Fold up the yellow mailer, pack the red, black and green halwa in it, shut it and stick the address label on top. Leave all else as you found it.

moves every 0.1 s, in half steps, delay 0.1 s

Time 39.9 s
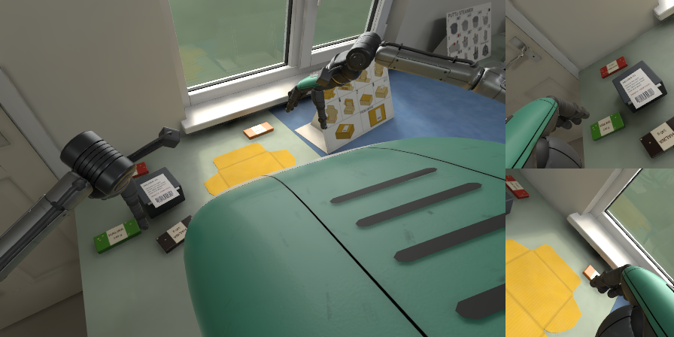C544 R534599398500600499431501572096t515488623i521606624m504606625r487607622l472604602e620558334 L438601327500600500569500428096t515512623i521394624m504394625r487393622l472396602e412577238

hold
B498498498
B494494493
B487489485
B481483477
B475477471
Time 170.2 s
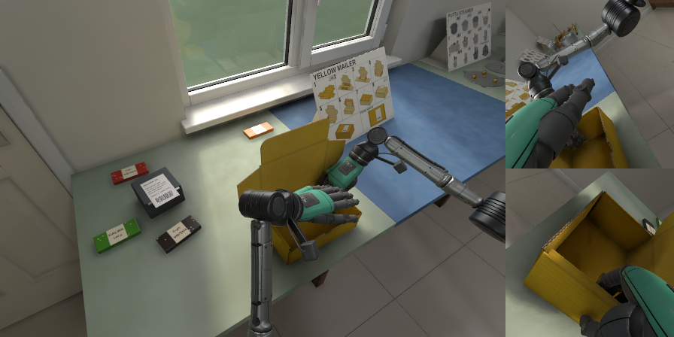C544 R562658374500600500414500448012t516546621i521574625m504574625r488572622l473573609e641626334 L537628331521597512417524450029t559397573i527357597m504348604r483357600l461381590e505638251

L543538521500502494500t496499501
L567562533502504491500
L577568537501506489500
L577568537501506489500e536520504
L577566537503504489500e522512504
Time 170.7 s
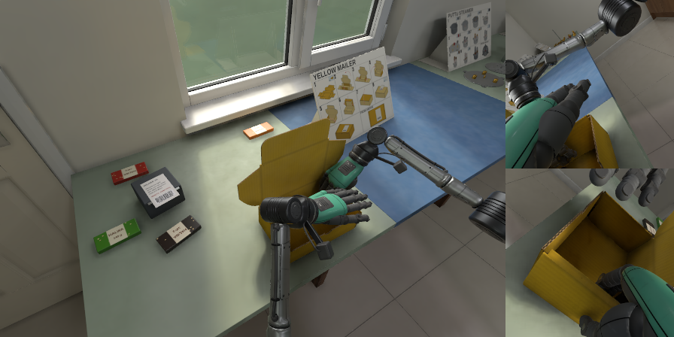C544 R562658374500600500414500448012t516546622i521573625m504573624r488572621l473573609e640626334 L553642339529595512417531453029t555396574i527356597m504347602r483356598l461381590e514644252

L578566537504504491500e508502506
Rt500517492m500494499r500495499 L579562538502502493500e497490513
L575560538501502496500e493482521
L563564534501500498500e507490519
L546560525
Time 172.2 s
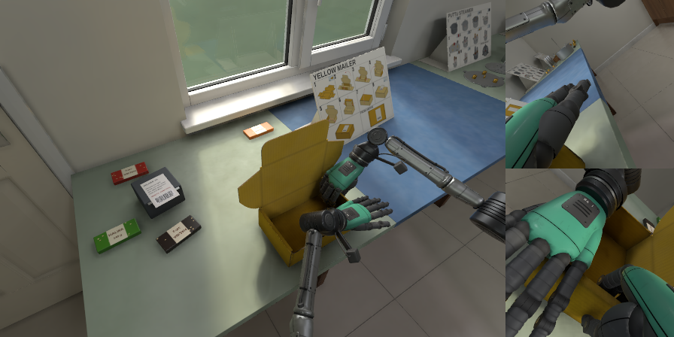C544 R562658374500600500414500449005t514548622i521567624m504568624r488568621l472571609e640626334 L575665351533593517417537457029t555396574i527356597m504347602r483356598l460377586e518643256

Rt503518492i500488496r500496499 Ll500497495
Rl500498500 Ll500497494
Ri499487496 Ll499497494
Rt503514494i499490497m500498500 L500538494l499497494
Rt503510496i500493498m500499500r500497499 L500540494l499497493
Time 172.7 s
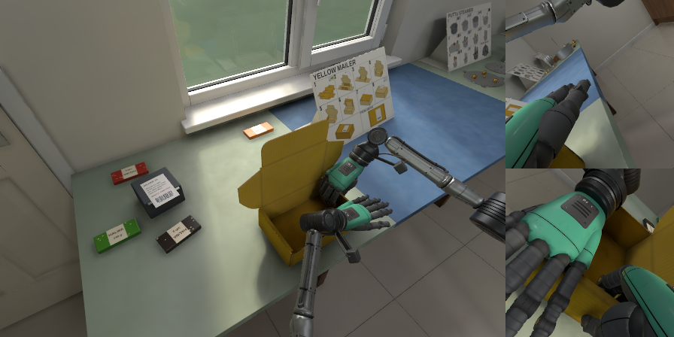C544 R562658373500600500414500448005t514548622i521567624m504568624r488567621l472568609e640626334 L575665351533593517417537457029t555396574i527356597m504347602r483356598l460375582e518643256

Rt503508497i500495499m500500501 Ll499497493
Rt503507498i500497500r500498499 L500542494l499497493
Rt502506498i500498500m500501500 L500544494l499497493
Rm500500499 L500544494l499498494
Rt502506498i500498500r500499500 L500546494l500498495
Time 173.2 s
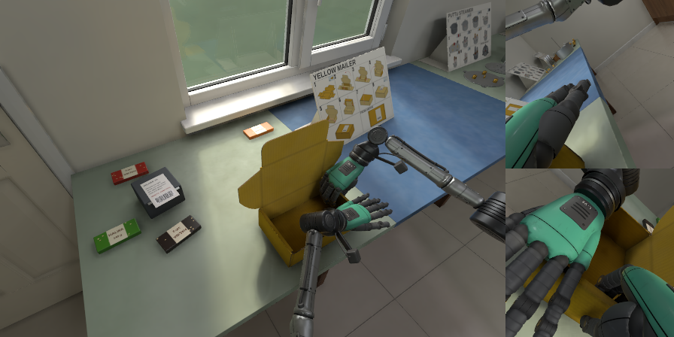C544 R562658373500600500414500448007t514546623i521568624m504569624r488567621l472568609e640626334 L575665351532593517417536457029t555396574i527356597m504347602r483356598l459371577e518643256

Rt502505498 Ll500499496
Ri500499500m500500501 L500548494l500499497
Rr500499500 Ll500500497
Lr499499499l500500498
Rt502505499 Ll500500498
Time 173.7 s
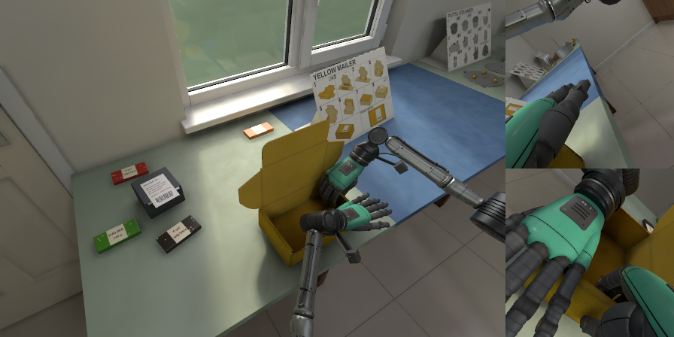C544 R562658373500600500414500448007t514546623i521568625m504569625r487568621l472568609e640626334 L575665351532593517417536457029t555396574i527356597m504347602r483355598l459371577e518643256

Ll500500498
Lr500500499l500500498
Ll499500498
Rt501503499i500499500 L500528494l499500497
Rt500500499i500499500r500499500 L500490494r500500501l499500497
Rt500499500i500501500m500501500r500501500l500501500 L491454490r500500501l500499497e479484506
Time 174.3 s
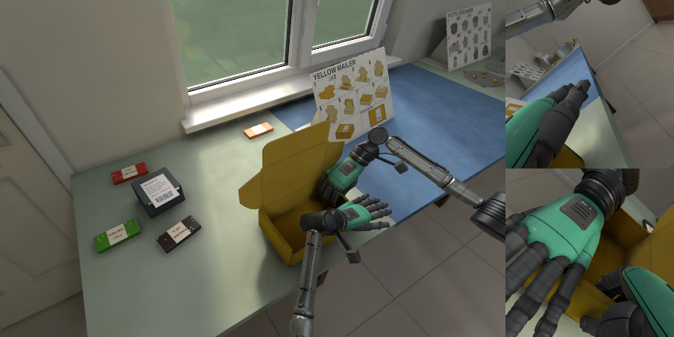C544 R562658373500600500414500448007t514546624i521568625m504569625r487568621l472568609e640626334 L575665351532593516417536457029t555396574i527356597m504347602r482355596l459372579e517643256

Rt500498500i500502500m500502500r500502500l500502500 L477426485495498495500l500499497e463476502
Rt500497500i500503500m500503500r500503500l500503500 L460422476496494499500l501501501
Rt500497500i500503500m500503500r500503500l500504500 L445436467497490503500l501502503
Rt500487501i500508500m500508500r500508500l500508500 L433448460495488505500
Rt500477501i500512500m500512500r500512500l500509500 L424456457496488507500
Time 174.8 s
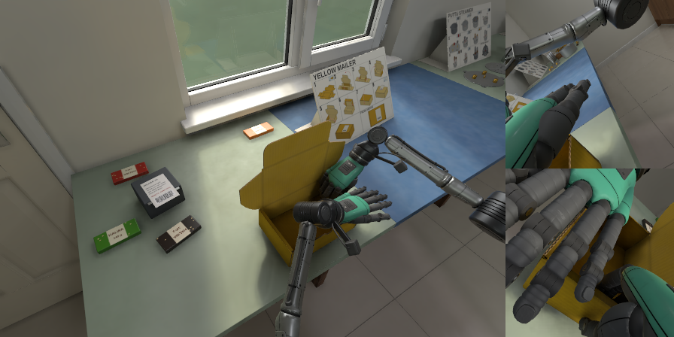C544 R562658374500600500414500448014t514543624i521572625m504572625r487571621l473572609e641626334 L566649345531594514419534451029t555396574i527356597m504347602r482355597l460376583e506639252

Rt501478500i500510500m500509500r500509500l500508500 L419460454496486507500
Rt501485500i500504500m500503500r500503500l500503500 L416460452496486507500
R500486500i500499500m500498500r500498500l500499500 L416460452496488507500
R500456500i500497500m500496500r500496500l500497500 L418460452496488507500
R500430500t500499500i500496500m500495500r500496500 L418462452496488507500
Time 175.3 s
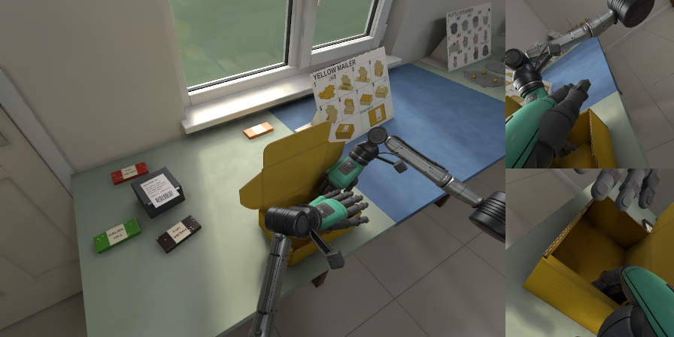C544 R562656374500600500414500448047t515519624i521581625m504580625r487580621l473580609e640624335 L544638333523596514424527441029t555396574i527356597m504347602r482355597l460376584e494634239

R499420498i500495500m500495500r500497500 L416460452495486505500
R500420500 L416460452495486505500
R500420500 L416460452496486507500
R500436500 L416462452496488507500
R499466498 L416460452496488507500
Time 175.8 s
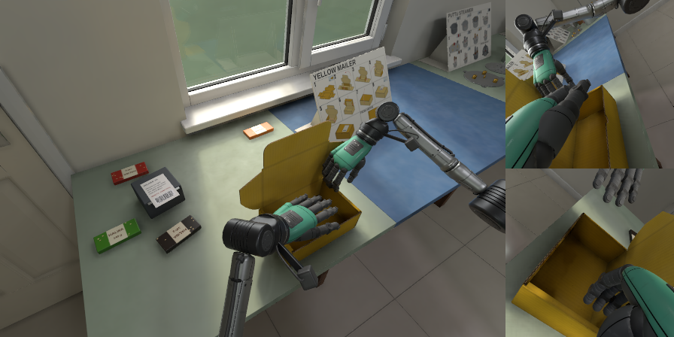C544 R562635374499600500414500448042t515518624i521576625m504575625r487576621l473578609e638617338 L522628321516598514431521431029t555396574i527356597m504347602r482355597l460376584e485627226

L434468462496490507500
L466484480
L491496496498498501500
hold
L500500500
